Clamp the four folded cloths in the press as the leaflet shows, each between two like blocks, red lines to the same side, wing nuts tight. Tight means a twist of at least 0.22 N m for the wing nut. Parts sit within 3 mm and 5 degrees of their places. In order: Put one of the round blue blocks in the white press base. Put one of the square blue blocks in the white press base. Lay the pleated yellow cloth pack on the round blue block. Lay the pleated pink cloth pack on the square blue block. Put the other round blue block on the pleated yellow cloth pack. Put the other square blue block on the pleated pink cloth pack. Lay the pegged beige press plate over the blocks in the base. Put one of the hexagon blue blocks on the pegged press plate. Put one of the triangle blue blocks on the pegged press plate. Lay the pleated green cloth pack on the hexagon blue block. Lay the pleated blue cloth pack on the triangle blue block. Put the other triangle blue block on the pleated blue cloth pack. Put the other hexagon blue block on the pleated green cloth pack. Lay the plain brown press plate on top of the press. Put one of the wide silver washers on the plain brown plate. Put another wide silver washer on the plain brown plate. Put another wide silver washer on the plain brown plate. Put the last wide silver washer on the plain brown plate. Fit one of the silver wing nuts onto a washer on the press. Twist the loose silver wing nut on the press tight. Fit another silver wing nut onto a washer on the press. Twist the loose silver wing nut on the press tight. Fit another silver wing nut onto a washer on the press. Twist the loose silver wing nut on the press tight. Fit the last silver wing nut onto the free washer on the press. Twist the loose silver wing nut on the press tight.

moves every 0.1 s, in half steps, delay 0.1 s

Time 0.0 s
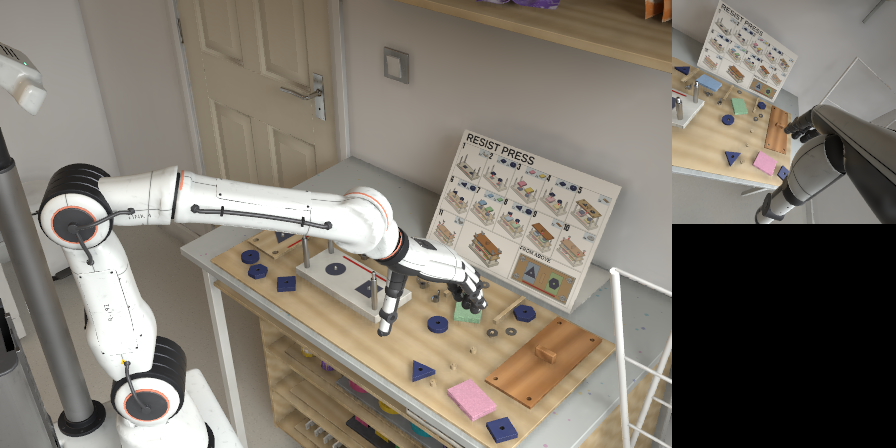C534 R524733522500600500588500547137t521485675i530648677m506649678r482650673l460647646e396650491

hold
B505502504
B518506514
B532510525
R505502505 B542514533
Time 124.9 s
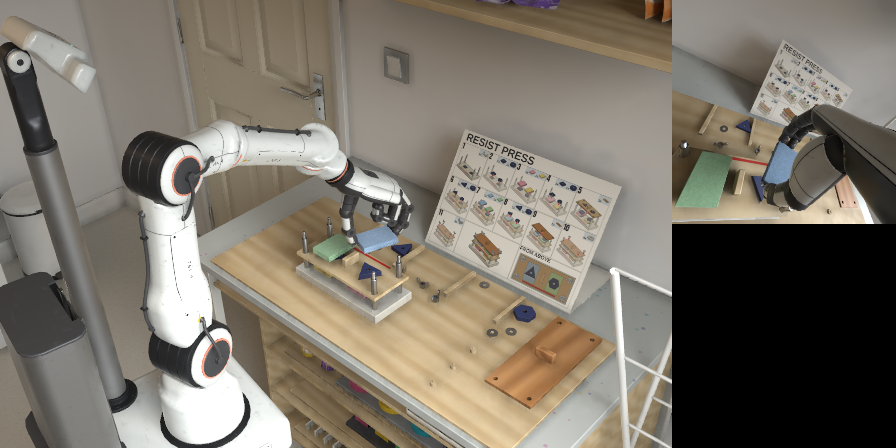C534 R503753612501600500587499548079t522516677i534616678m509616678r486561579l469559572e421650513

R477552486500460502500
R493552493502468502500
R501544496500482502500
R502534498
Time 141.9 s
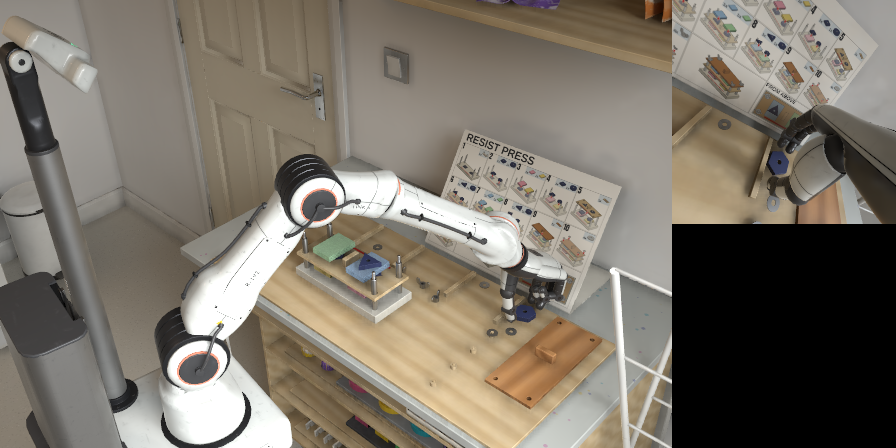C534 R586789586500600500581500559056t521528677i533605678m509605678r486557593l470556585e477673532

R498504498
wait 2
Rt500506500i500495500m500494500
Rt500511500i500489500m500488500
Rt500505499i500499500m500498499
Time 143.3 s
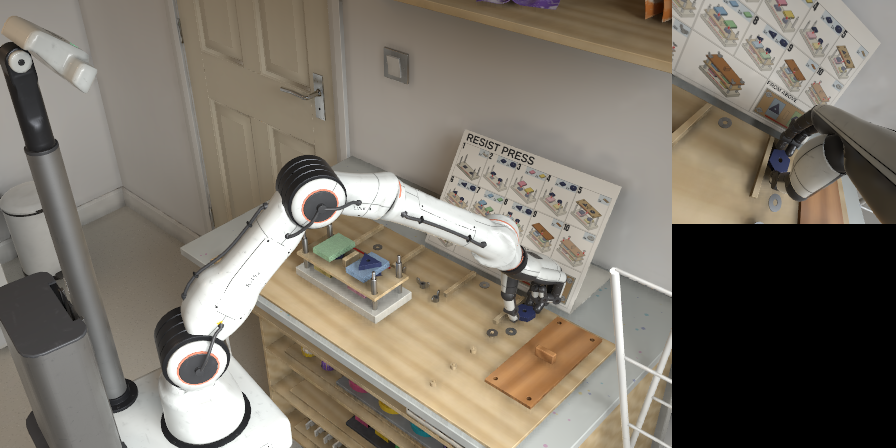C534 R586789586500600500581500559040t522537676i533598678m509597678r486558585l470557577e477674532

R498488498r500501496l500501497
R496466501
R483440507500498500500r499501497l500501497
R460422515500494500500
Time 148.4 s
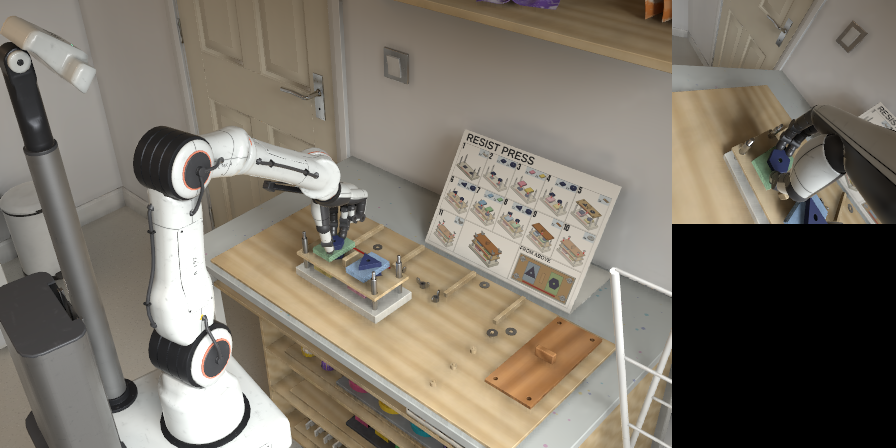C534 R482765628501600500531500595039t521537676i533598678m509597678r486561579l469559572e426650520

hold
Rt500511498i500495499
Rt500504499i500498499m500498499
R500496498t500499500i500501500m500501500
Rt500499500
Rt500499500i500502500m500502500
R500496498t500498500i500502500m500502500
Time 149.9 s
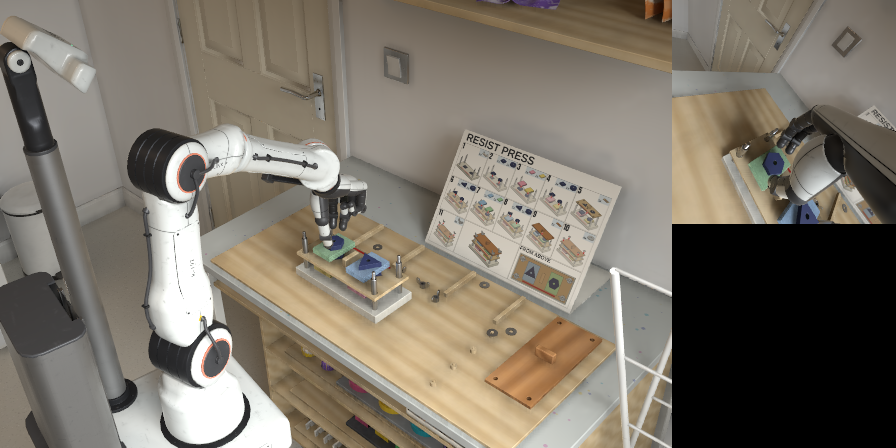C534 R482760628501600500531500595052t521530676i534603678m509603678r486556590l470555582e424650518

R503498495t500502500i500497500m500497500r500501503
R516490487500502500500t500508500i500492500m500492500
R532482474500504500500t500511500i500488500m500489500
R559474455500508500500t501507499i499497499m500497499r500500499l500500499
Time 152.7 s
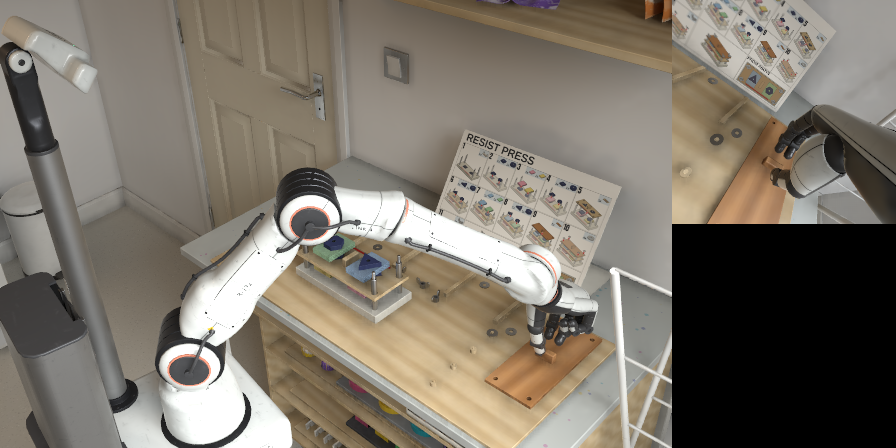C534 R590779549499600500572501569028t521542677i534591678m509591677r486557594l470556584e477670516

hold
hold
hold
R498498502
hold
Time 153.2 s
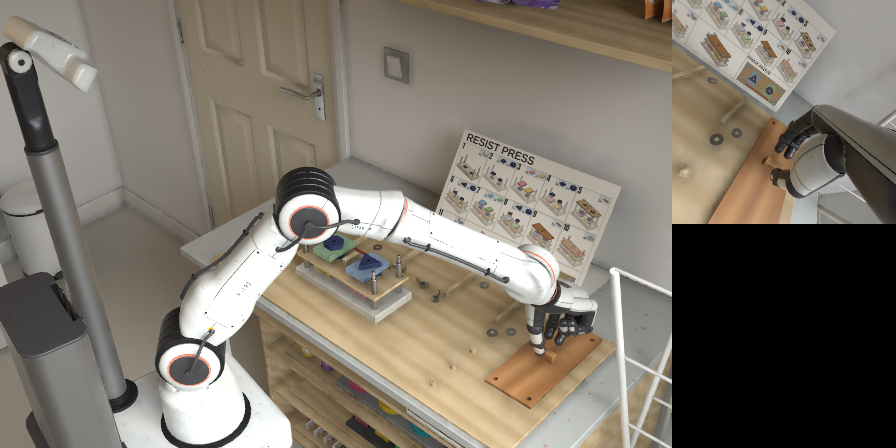C534 R590779549499600500572501569028t521542677i534591678m509591677r486557594l470556584e476670516

hold
hold
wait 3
R496514501502500498500
R496530501
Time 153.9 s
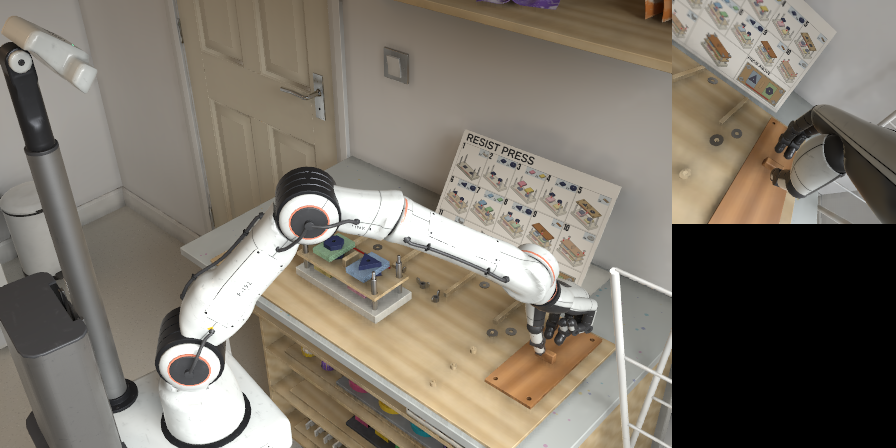C534 R590780549500600500572500569028t521542677i534591678m509591677r486557594l470556584e477670516

R496534499
R498526498
R498512500
R498502500
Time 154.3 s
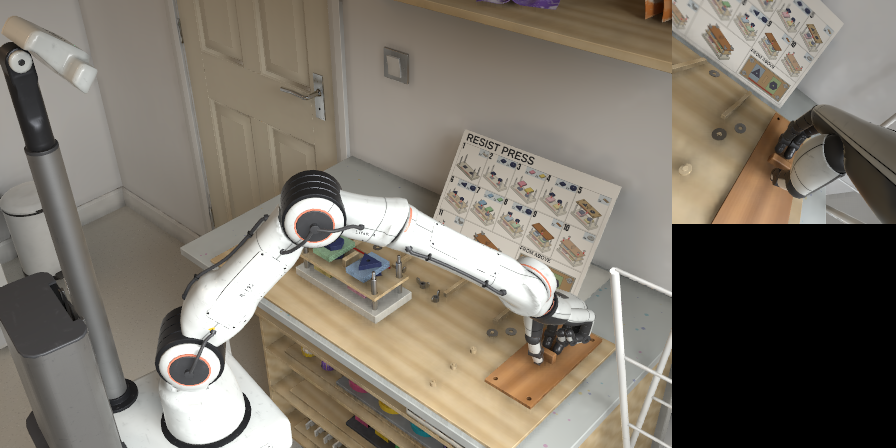C534 R589786549500600500572500569028t521542677i534591678m509591677r486557594l470556584e479672516

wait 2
Rt500504500i500498500m500498500
Rt500506500i500496500m500496500
Ri500496500
Rt500505500i500496500m500496500
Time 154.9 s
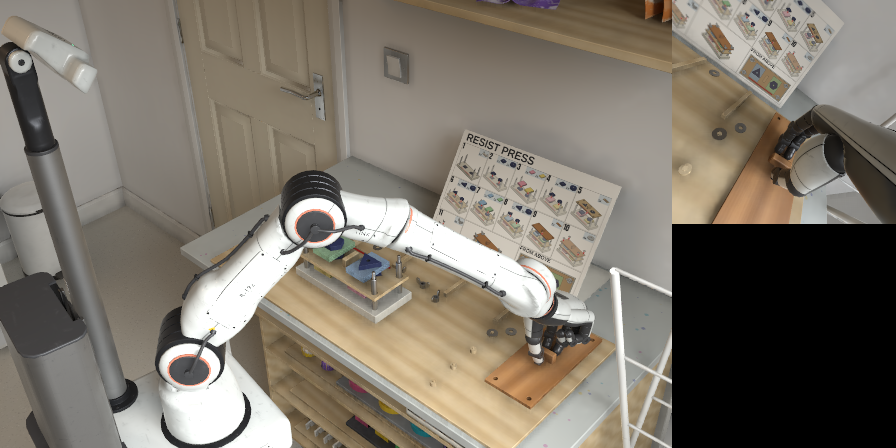C534 R589786549500600500572499569019t521547677i534588678m509588677r486557594l470556584e478672516

Rt500504500i500496500m500496500
Rt500504500i500496500m500496500
Rt500504500i500496500m500496500
Rt500499500i500495500m500496500
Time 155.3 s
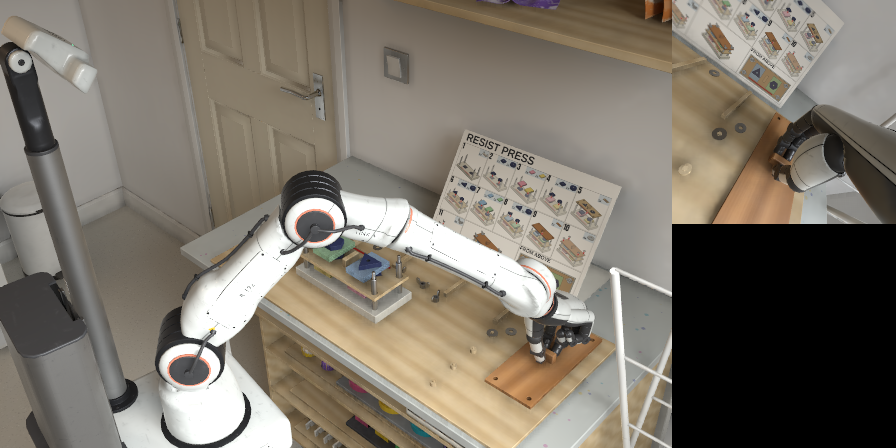C534 R589786549500600500572499569012t522550677i534584678m509584678r486557594l470556584e478672516

Rt500507498i499497499m500498499r500500499
Rt502520493i498492497m499493496r500500496l500500497
Rt503532488i497488495m499488494l501500496
Rt504533486i497486494m499487493r500500496l501501496
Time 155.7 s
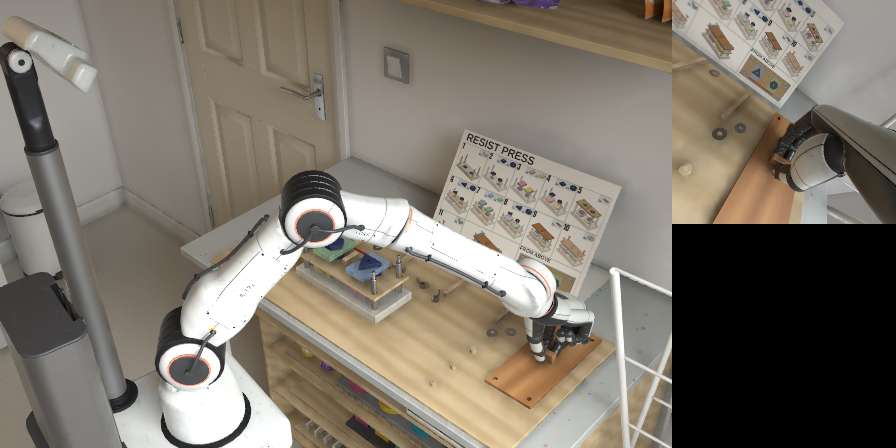C534 R589786549500600500572500569009t521552676i534582678m509582677r486557591l470556582e478672516

R498498500i497485494m499486493r500500496l501501496
Rt504532487m499485493r500500496
Rr500501496l501501497
Rr500501496l500501497
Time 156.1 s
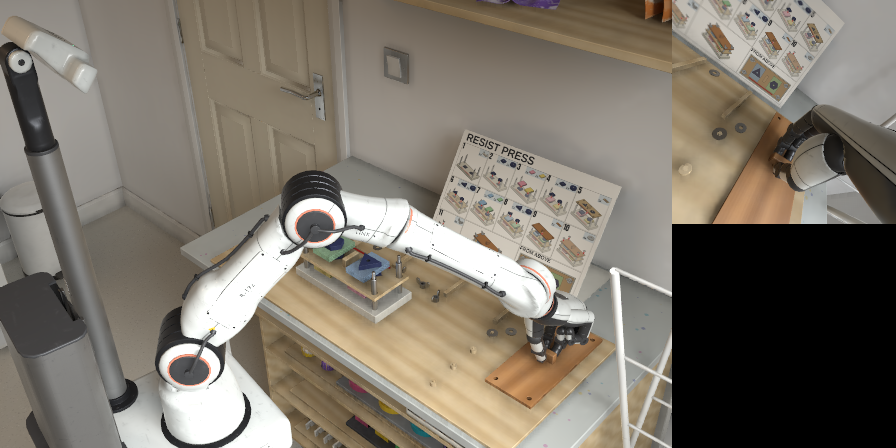C534 R589786549500600500572499569008t521553676i533582678m509582677r486558585l470557577e478672516

hold
R498494500r499501496l500501497
R496478501
R492458503500498500500
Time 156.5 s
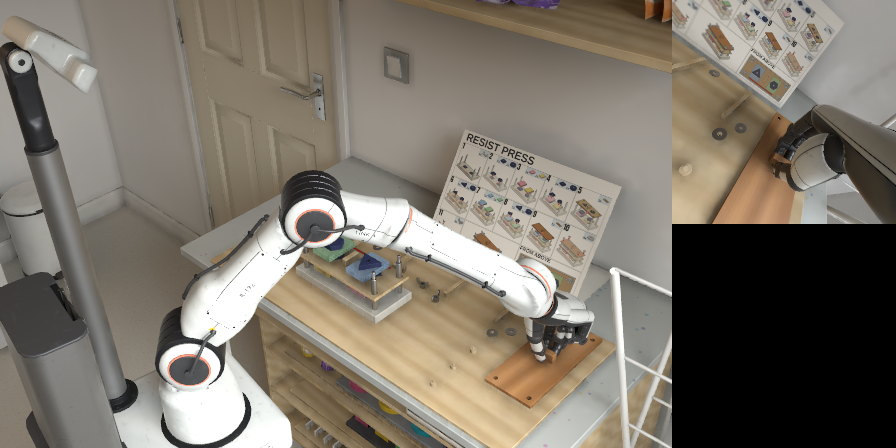C534 R589785549500600500572499569008t521553676i533582678m509582677r486558581l469559574e478671516

R472442517500490500500r500502498l500501498
R453432533500482500500
R437438544500474500500
R429446547500468500500
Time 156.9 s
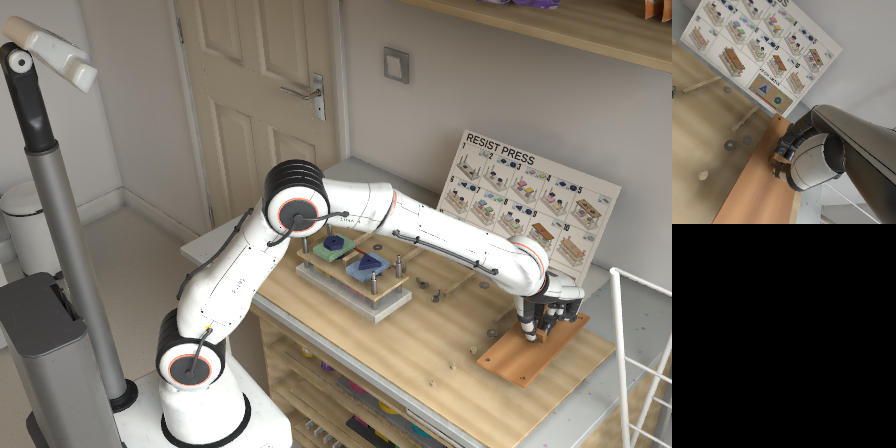C534 R579771557501600500561499579008t521553676i533582678m509582677r486560580l469560572e469665517

R425452550500464502500
R425454550500464502500
R427454549501464504500
R425454550501462504500
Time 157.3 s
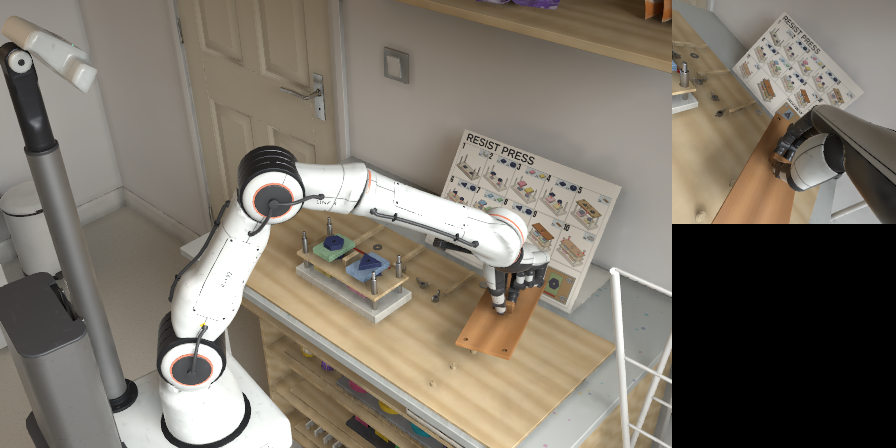C534 R565763566502600500541499591008t521553676i533582678m509582677r486560580l469560572e461660518

R426452551501462504500
R424452552501464504500
R425454550500464502500
R423458550500462502500
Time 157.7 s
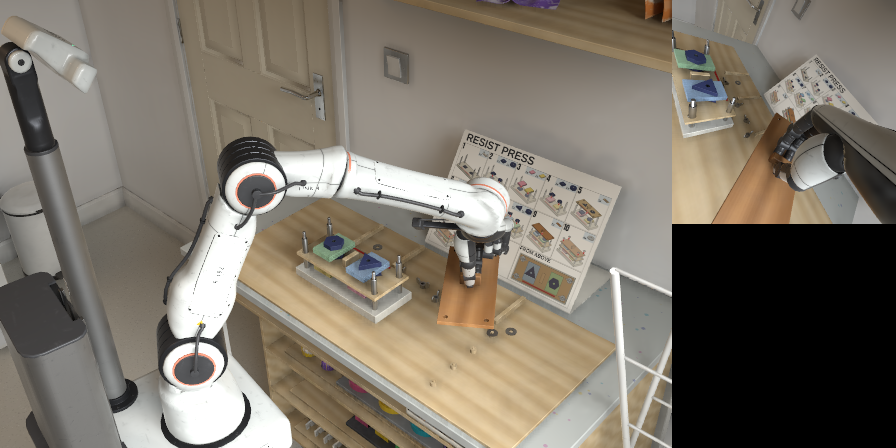C534 R547752579502600500510500599008t521553676i533582678m509582677r486560580l469560572e453657520

R422466552501464504500
R420476553501464504500
R418488555501464504500
R418498555500464502500
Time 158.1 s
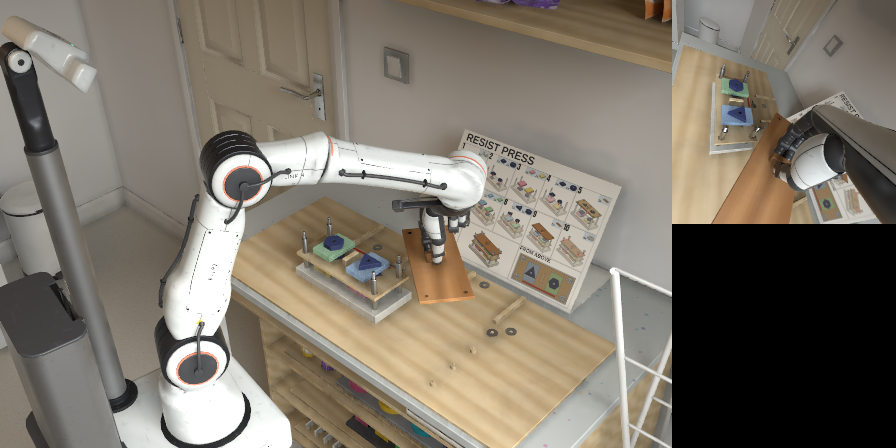C534 R532748590501600500487500599008t521553676i533582678m509582677r486560580l469560572e448655522

R418502555500464502500
R416502555501464504500
R416502555501464504500
R416504555500464502500
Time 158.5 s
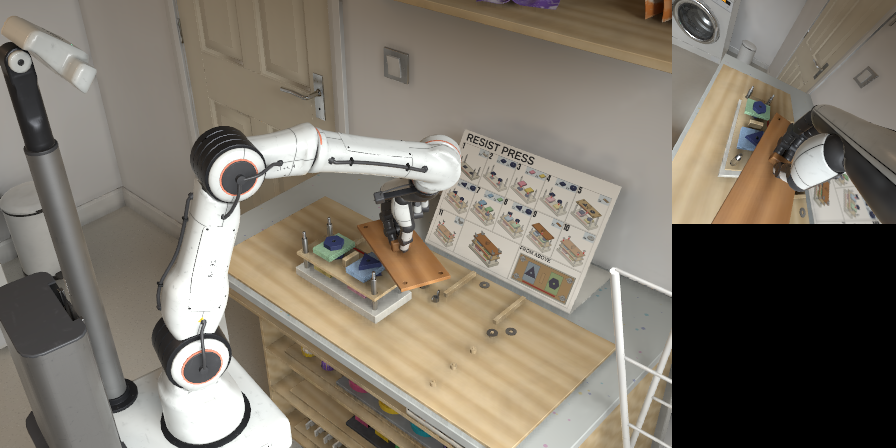C534 R515749602501600500460500592008t521553676i533582678m509582677r486560580l469560572e445655526

R416504555500464502500
R418504555500464502500
R425504550501468504500
R438506539501474504500
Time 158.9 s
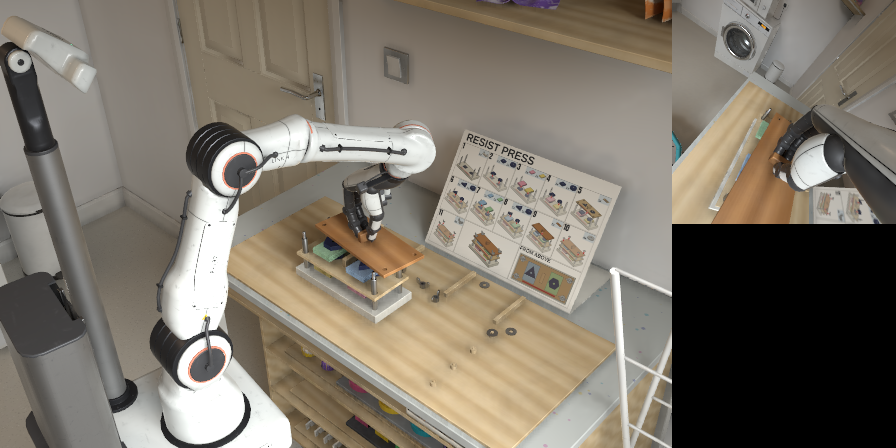C534 R496750615501600499436501577008t521553676i533582678m509582677r486560580l469560572e444655530

R458510528502482502500
R474510515502490502500t503531487i498484494r499501499
R489506504
hold
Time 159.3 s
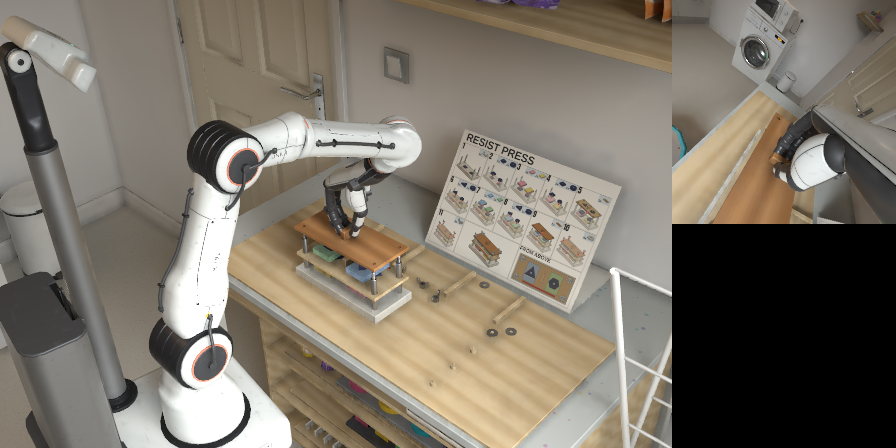C534 R491752618501600500431501572008t521553676i534582678m509582677r485561579l469560572e444656533

R500498498
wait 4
R499496496
hold
R499498496
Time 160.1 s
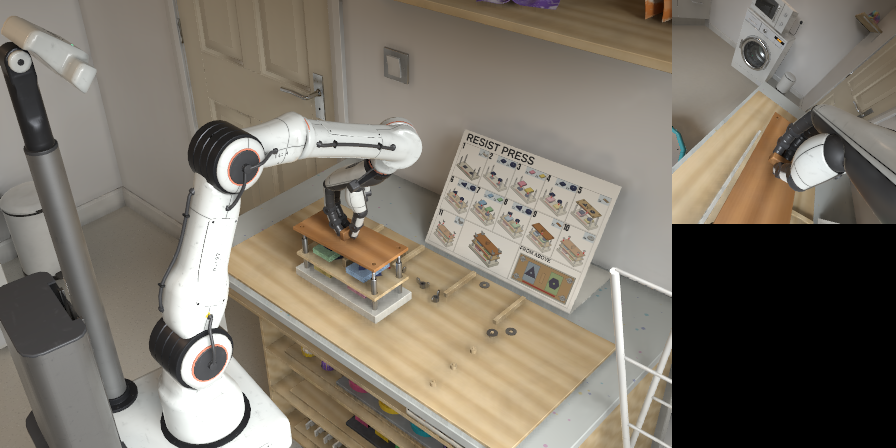C534 R491752618500600500431500572008t521553676i534582678m509583677r485561579l469560572e444656533

hold
hold
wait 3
R500498498498502500500
R500498500496504503500
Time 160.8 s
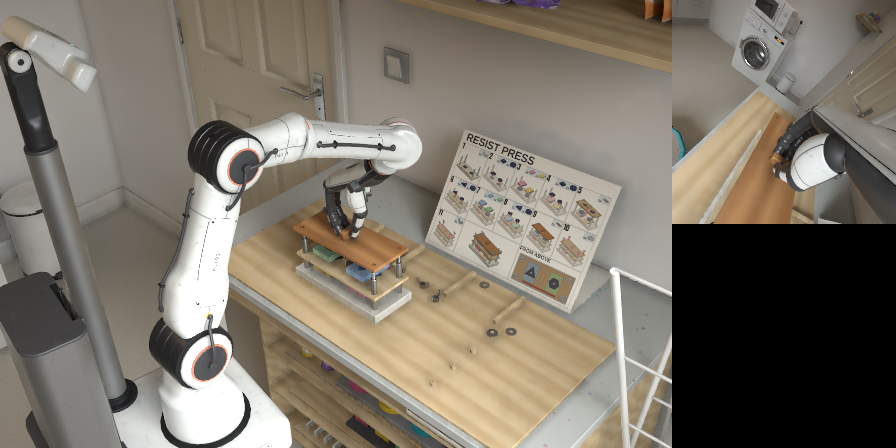C534 R491753618500600499432500573008t521553676i534582678m509583677r485561579l469560572e444656533

R502502500
R502506498
R499508496
R498506498
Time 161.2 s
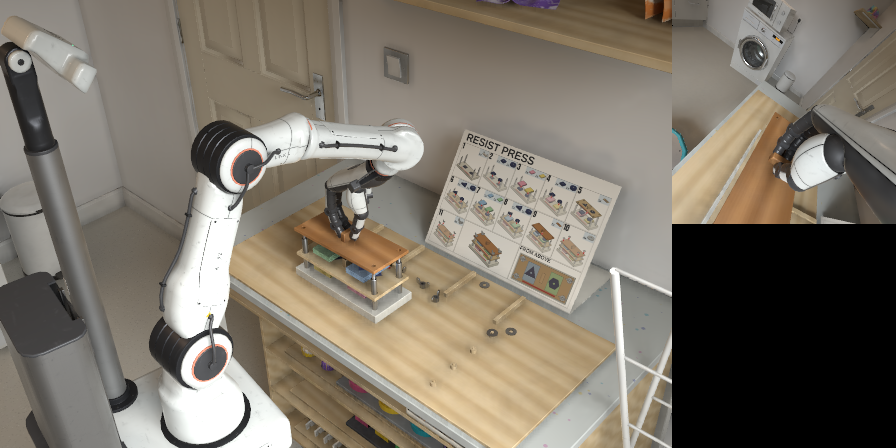C534 R492754618499600499432500574008t521553676i534582678m509583677r485561579l469560572e445656534

R500506498
R500508498
R499508496
R497506496
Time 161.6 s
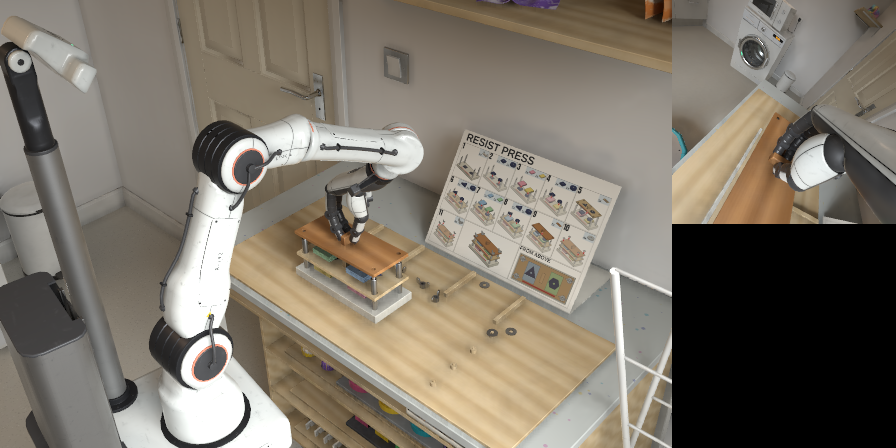C534 R492757618499600499432500574008t521553676i534582678m509582677r485561579l469560572e446657534

R499506496
R500508498
R500508498
R498508498
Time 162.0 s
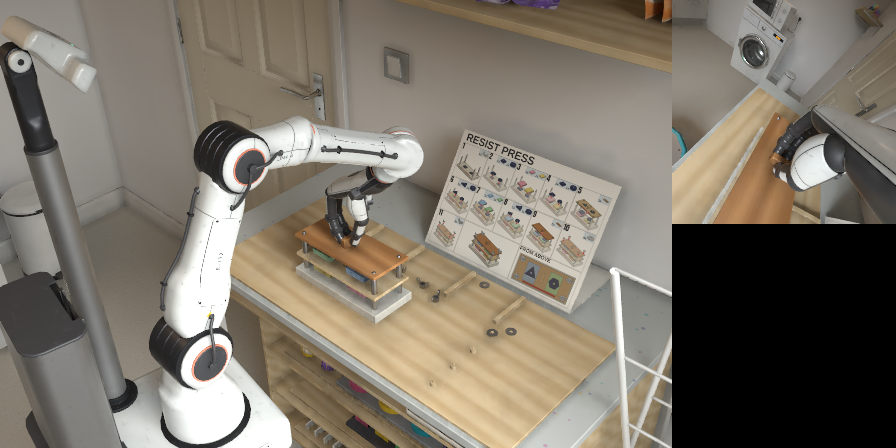C534 R492759618499600499432500574008t521553676i534582678m509582677r485561579l469560572e446657535

R497508496
R499508496
R500504498
R500496498
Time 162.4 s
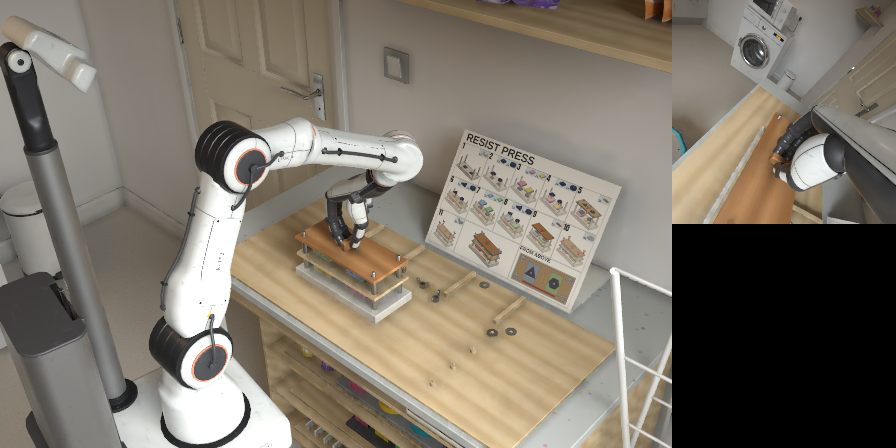C534 R492760618499600499432500574008t521553676i534582678m509582677r485561579l469560572e447657535

hold
hold
hold
hold
hold
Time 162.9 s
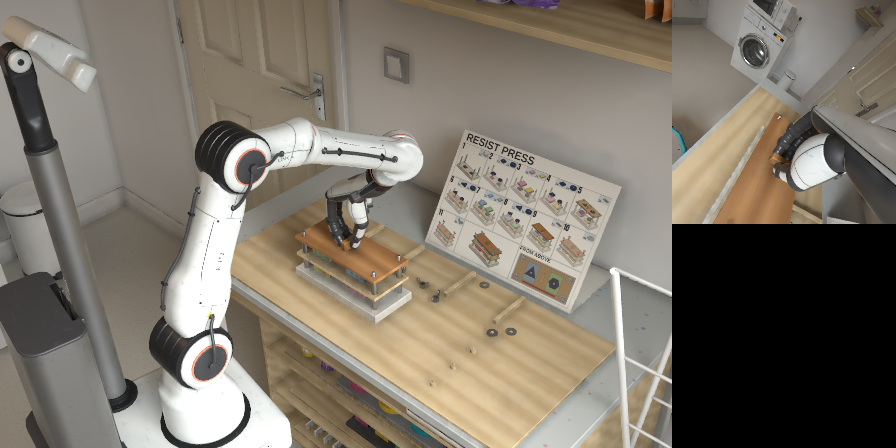C534 R492760618499600499432500574008t521553676i534582678m509582677r485561579l469560572e446657535

R499500496t503521493i497489496m499490496
R497500496t501505499i499498499m500498499
Rt500499500i500501500m500501500
Rt500499500i501501500m500501500
R499498496t500499500i501502500m500502500
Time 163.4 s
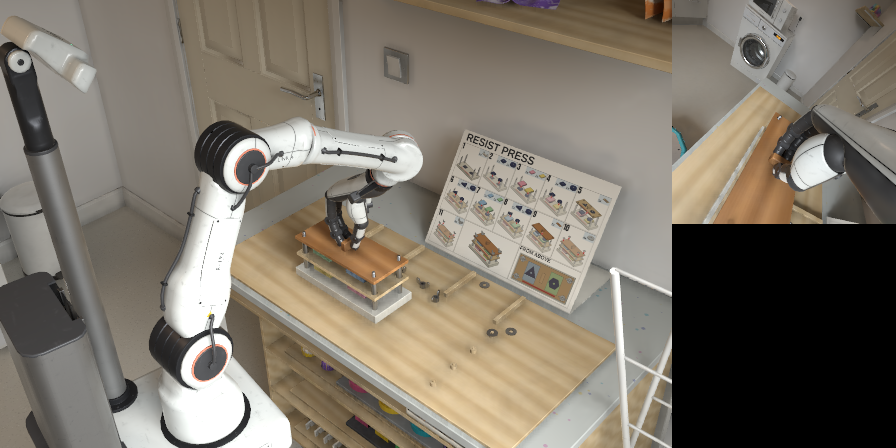C534 R492760618499600499432500574012t521551677i534583678m509584677r485561579l469560572e446657535

R499494496t500498500i500502500m500502500
R500476498t500497500i500503500m500503500
R502458498500504500500i500502500
R513450492500522500500t500497500i500501500m500501500r500500504l501498505
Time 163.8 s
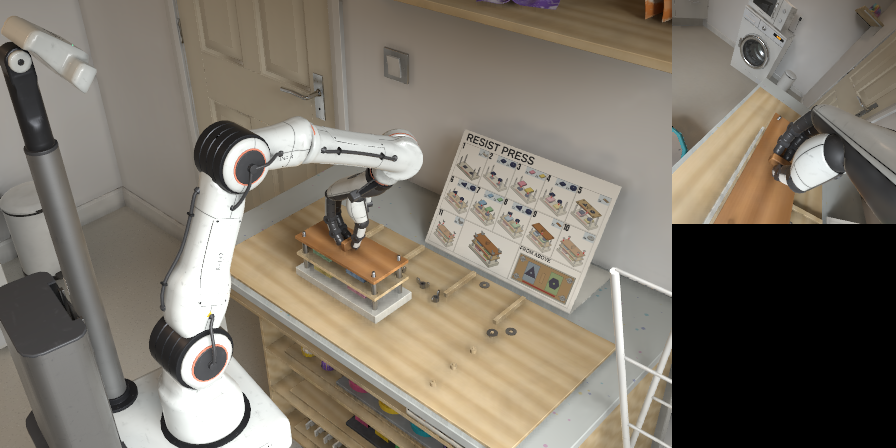C534 R492757618499600499433500574017t521548677i535586678m509587677r485561579l469560572e445656534

R526452483500540500500i499500500r501498505l500498504
R540468473502552498500r501497510l500497508
R549488469502554498500r500499506l500499505
R548502471502548498500r499500505l500500504
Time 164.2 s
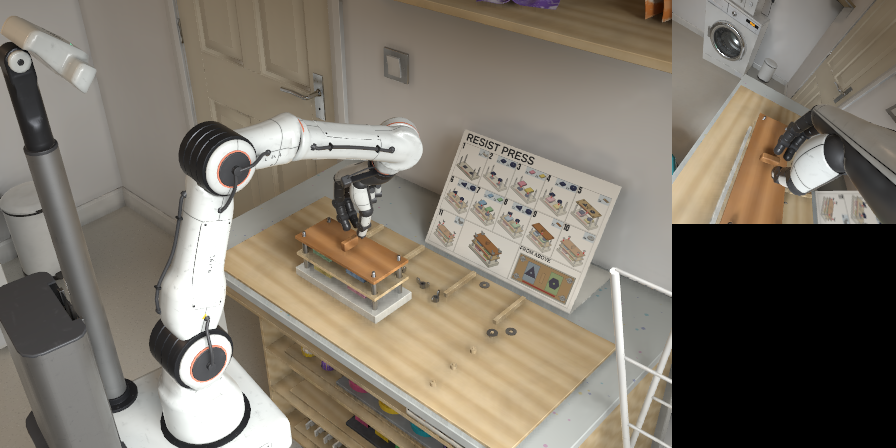C534 R498749615499600499459500591020t521546677i534587678m509587677r486558587l469557579e439653526

R541508477502540498500r500500503l501500502
R528508483500528498500r500500503l501500502
R516504487500516498500r500500503l501500502
R507500495499508496500r500499502l501500502
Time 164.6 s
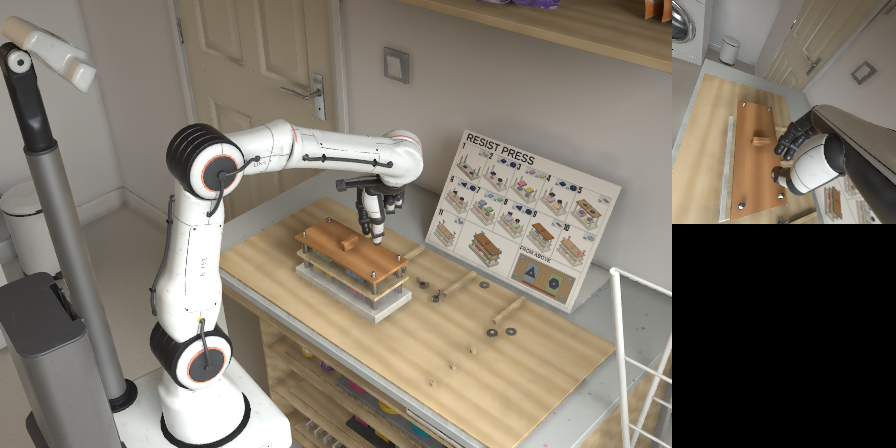C534 R506750610499600500484500599020t521546677i534587678m509587677r486558592l469557582e437652523

hold
R500500498r500499501l500499501
Rl500499501
hold
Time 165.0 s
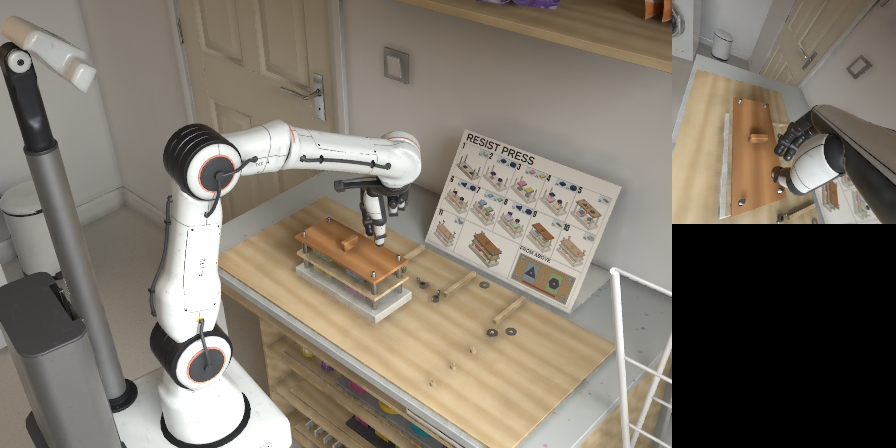C534 R507751610500600499486501599020t521546677i534587678m509587677r486557594l469555584e436652523

hold
Rt500498500i500504501m500499500
Rt500485503i499519504m499491494
Rt500465504i496538504m498475466
Rt501451500i493546499m499475444
Rt501459496i489540494m501488444
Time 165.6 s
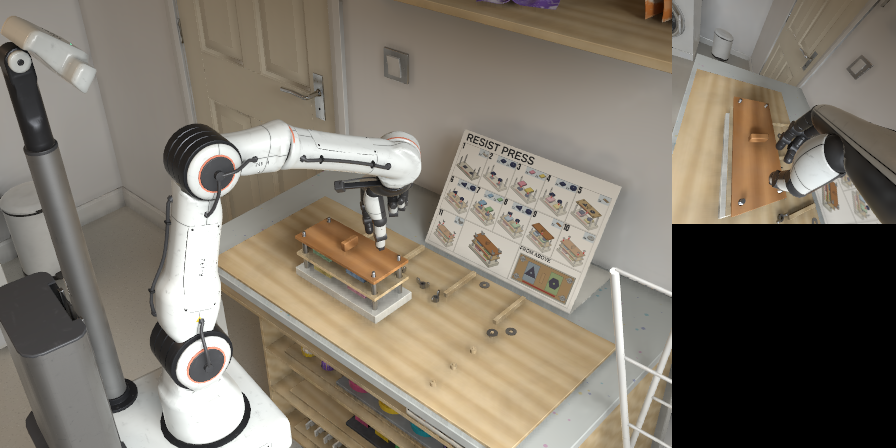C534 R507751610500600499486501599060t521512681i530625682m507562641r486557594l469555584e436652523

Rt501472495m502499470
Rt500487497m501500489
Rm500501494
hold
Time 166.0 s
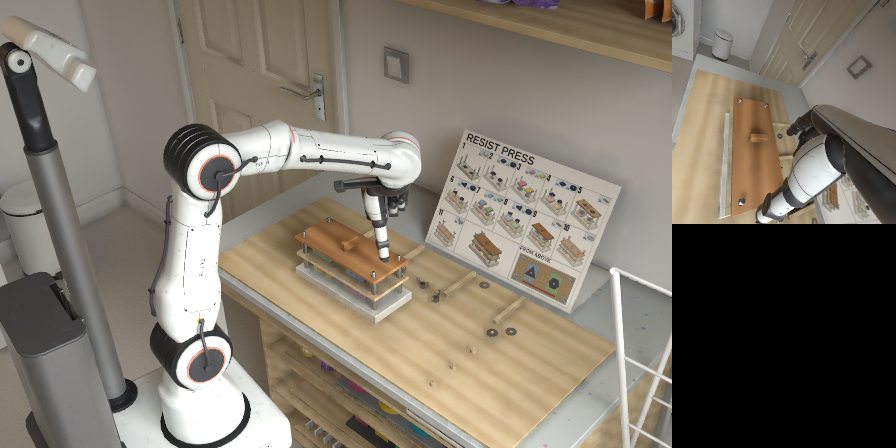C534 R507751610500600499486501599099t521484675i522648676m509561609r486557594l469555584e436652523

hold
R503486495t500504501i500489502
R510476490t500509501i500484502
R526482483500504500500t500514501i500484501
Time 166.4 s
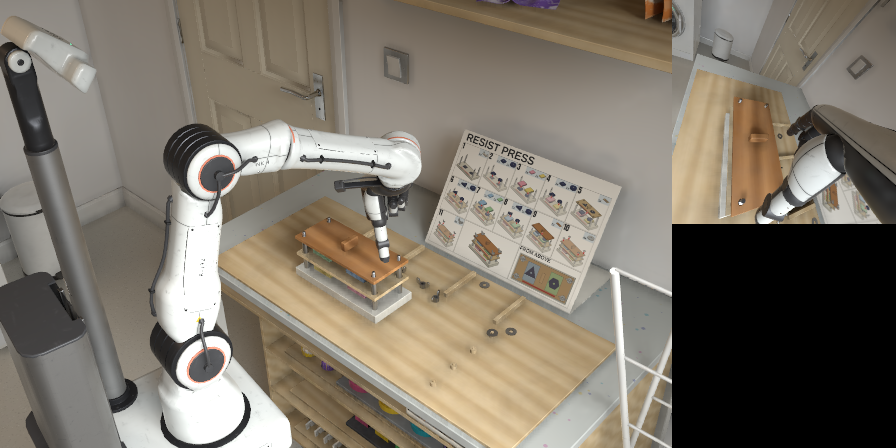C534 R508749610500600499486501599093t522487676i522641678m508562606r486557594l470555584e436652523

R537500479500508502500t500513500i500488500
R541510477500510502500t500512500i500489500
R541514477500512500500t500512500i500488500
R537516477500514500500t500513500i500488500
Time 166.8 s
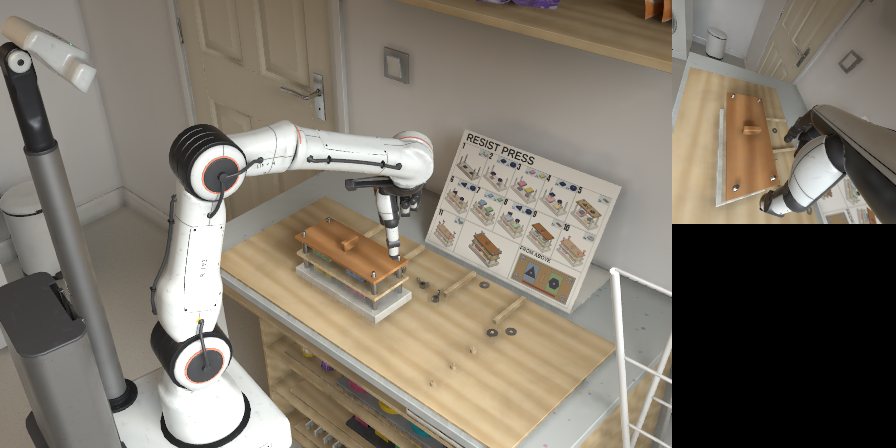C534 R517750605499600500493500600064t522506677i522621678m508562606r486557594l470555584e440653523

R537516479500514500500t500511500i500488493
R539516479500512500500t500510499i500488485
R539516477500512500500t500509494i502489480
R539518477500514498500t500510487i502490486
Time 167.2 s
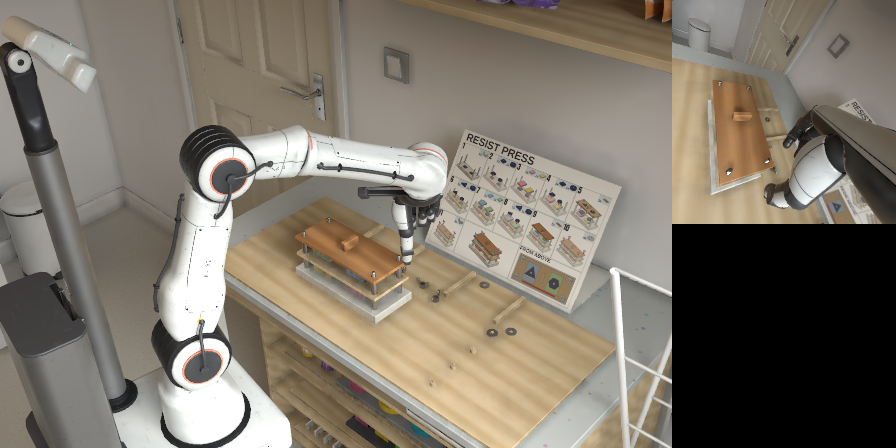C534 R524753601498600500502500600043t522519676i522605666m508562606r486557594l470555584e444654524

R539516477500514498500t501508485i502492494
R537516477500512500500t500504491i500497499
R539516479500512500500t501507490i500497500
R537516479500512500500t501510494
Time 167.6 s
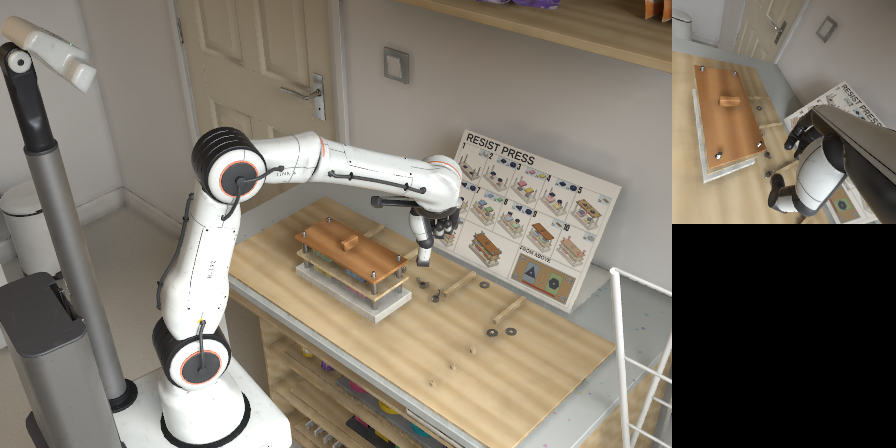C534 R534757596497600500513500599028t523530660i524596657m508562606r486557594l470555584e448655524

R537518477500514498500t500504500i501495498m500500499r500500499l501500499
R539516477500514498500t500497500i500499500m501500500r500501500l501500500
R537516479500512500500t501499498
R537516479500512500500t501501497m500500501l500500501
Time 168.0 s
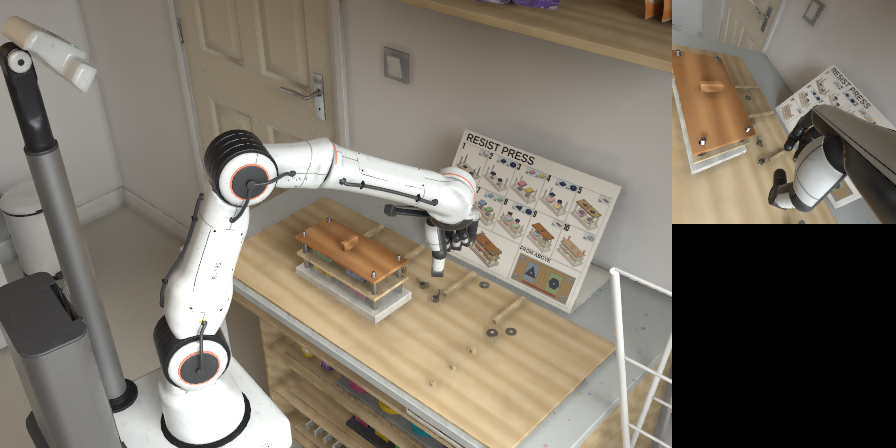C534 R541761592497600500521501598023t523533657i524594656m509562605r486557594l470556584e453657524

R537516477502514500500t501504498
R537516477502514498500t500504500
R539516477500512498500
R537516479500512500500t500502500
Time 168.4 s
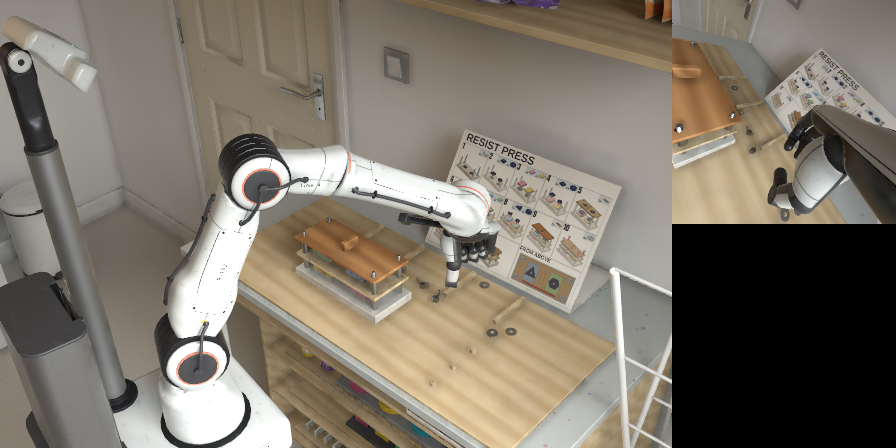C534 R551766587496600501532500595019t524538655i524594657m509562606r486558594l470556585e458659524

R537516479500514500500r500499500
R537516477500514498500
R537514479500512498500
R537516477500512500500
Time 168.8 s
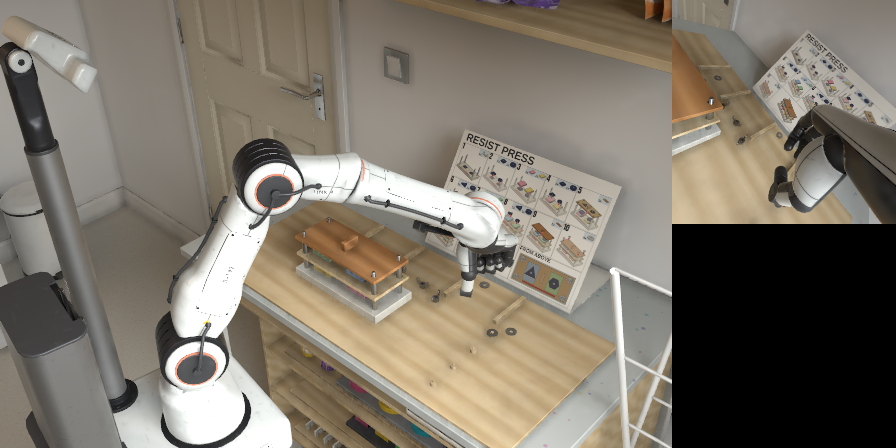C534 R558769583496600501540500592018t524539655i524594657m509562606r486557594l470556585e463662524

R537516477500512500500
R537516477502512498500
R537516479502514498500
R537518479500514500500
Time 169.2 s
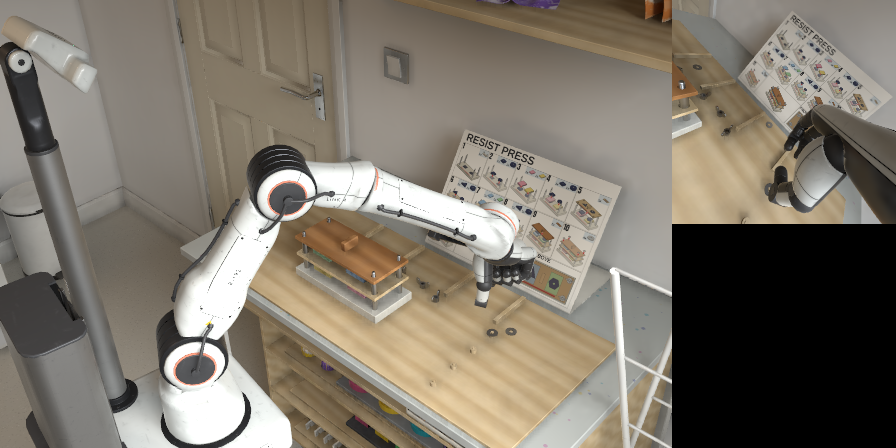C534 R567773578496600502548500587018t524539655i524594657m509562606r486557594l470556585e468665523

R537520479500512500500
R533524482500512498500
R528528483500512498500
R522534486500508498500
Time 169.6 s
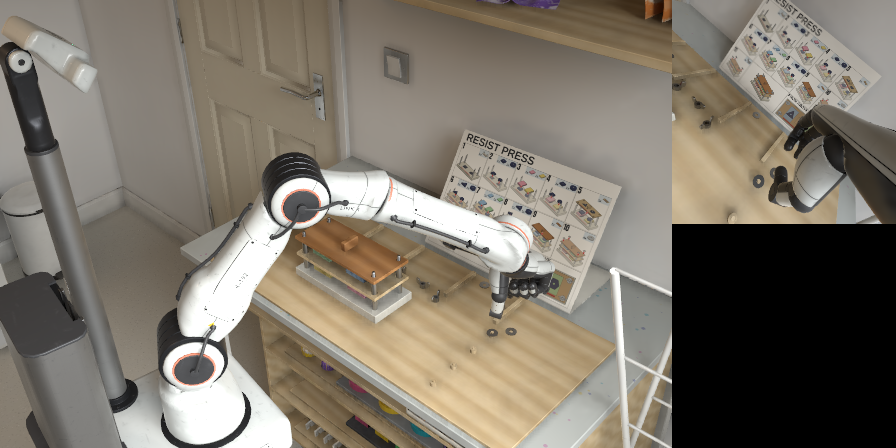C534 R575778574495600503557501582018t524539655i524594657m509562606r486557594l470556585e473668523

R515538491
R507538495
R500530498
R498514500
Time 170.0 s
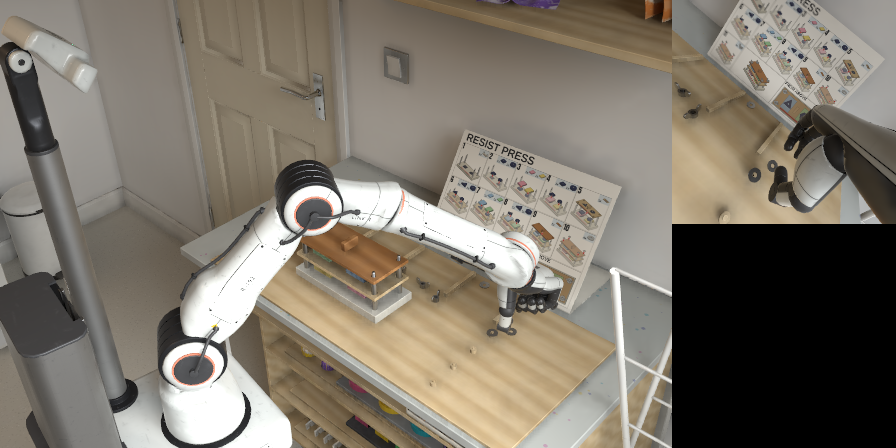C534 R578787572495600503559501581018t524539655i524594657m509562606r486557594l470556585e477672523

hold
hold
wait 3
R496498501
hold
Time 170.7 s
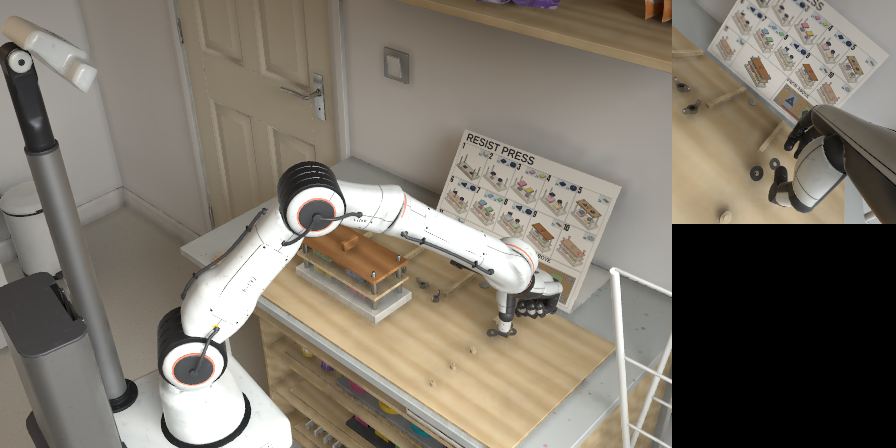C534 R578788573496600503559500581018t524539655i524594657m509562606r486557594l470556585e477672523

R498498500
hold
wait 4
R498516498
R496532499
